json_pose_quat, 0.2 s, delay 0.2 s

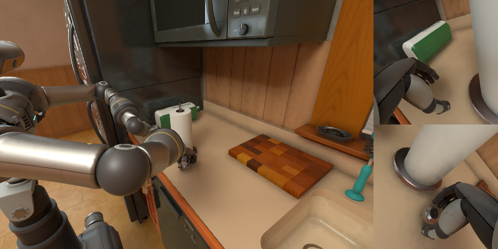R 610 -161 934, 0 0 -100, 91 40 0, 47, tips 13 9 104, 18 69 105, 3 69 105, -11 69 102, -23 71 92. L 593 43 978, 39 -5 -92, -56 -81 -19, 46, tips 13 -10 105, 18 -68 106, 3 -69 105, -10 -69 102, -23 -71 91. Camera 294 -716 1440, 47 77 -43, 84 -54 -6
{"right": {"position": [0.610, -0.161, 0.934], "rotation": [0.001, -0.546, -0.838, -0.001], "gripper": 0.047, "thumb": [0.013, 0.009, 0.104], "index": [0.018, 0.069, 0.105], "middle": [0.003, 0.069, 0.105], "ring": [-0.011, 0.069, 0.102], "little": [-0.023, 0.071, 0.092]}, "left": {"position": [0.593, 0.043, 0.978], "rotation": [0.036, -0.931, 0.307, -0.195], "gripper": 0.046, "thumb": [0.013, -0.010, 0.105], "index": [0.018, -0.068, 0.106], "middle": [0.003, -0.069, 0.105], "ring": [-0.010, -0.069, 0.102], "little": [-0.023, -0.071, 0.091]}}

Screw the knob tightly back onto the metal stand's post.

{"right": {"position": [0.610, -0.161, 0.925], "rotation": [0.000, -0.546, -0.838, -0.001], "ring": [-0.011, 0.070, 0.102]}, "left": {"position": [0.593, 0.044, 0.978], "middle": [0.003, -0.068, 0.105], "ring": [-0.010, -0.068, 0.102], "little": [-0.023, -0.071, 0.092]}}
